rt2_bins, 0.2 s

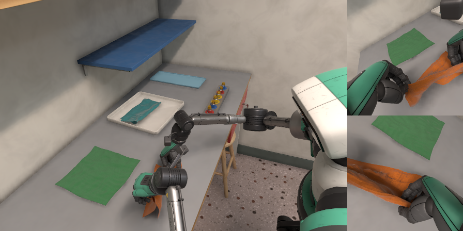R 566 -79 44, -39 17 -91, 92 -3 -40, 11, tips 15 35 124, 21 61 125, 4 62 125, -13 56 122, -27 58 110. L 568 91 111, -1 -23 -97, -100 7 -1, 0, tips 15 -52 119, 22 -59 125, 4 -56 125, -12 -52 122, -28 -54 109. Base. Camera 277 526 760, 35 -75 -56, -92 -40 -5

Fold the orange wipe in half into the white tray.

0 120 128 128 130 126 127 226 128 128 128 128 128 128 128 128 128 128 128 128 128 128 128 124 128 127 130 129 128 255 128 128 128 128 128 128 128 128 128 128 128 128 128 128 128 128 128 128
